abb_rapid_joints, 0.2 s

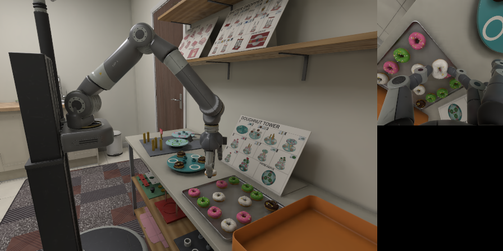R joints 26 41 -15 99 2 48 -108, 514 -343 853, 1 -1 -100, 67 74 0, 34, tips 0 -30 175, 30 119 162, 0 27 178, -30 119 161. Torso joints 741. Base. Camera 52 -991 1246, 46 85 -24, 88 -48 0
MoveAbsJ [25.8,41.1,-14.6,99.1,1.9,47.7,-107.8], vmax, fine, tool0;
g_MoveTo 33.8;
Set_thumb [0.0,-30.3,175.4];
Set_index [30.3,118.6,161.8];
Set_middle [0.0,26.8,177.9];
Set_ring [-30.3,118.9,161.4];
Set_torso [740.9];
Set_base [0.0,0.0,0.0];

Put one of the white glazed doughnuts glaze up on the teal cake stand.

MoveAbsJ [21.3,38.3,-14.1,103.7,1.4,46.3,-104.1], vmax, fine, tool0;
g_MoveTo 32.0;
Set_thumb [0.0,-29.5,175.3];
Set_index [30.3,121.2,160.5];
Set_middle [0.0,25.3,177.4];
Set_ring [-30.3,121.3,160.1];
